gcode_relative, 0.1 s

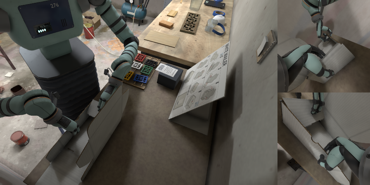R 419 -152 41, -16 -7 -98, 86 48 -17, 0, tips 15 28 90, 17 40 90, 6 38 53. L 416 20 64, 10 -22 -97, -40 88 -25, 54, tips 13 -7 104, 18 -73 105, 3 -73 105. Base. Camera 819 -175 665, -47 47 -75, 66 75 6

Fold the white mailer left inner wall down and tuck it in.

T2 G91 G1 X0.3 Y-0.7 Z-3.9 A0.0 B0.0 C0.0 S53.3
T2 M100 (index) 0.0 1.0 -0.1
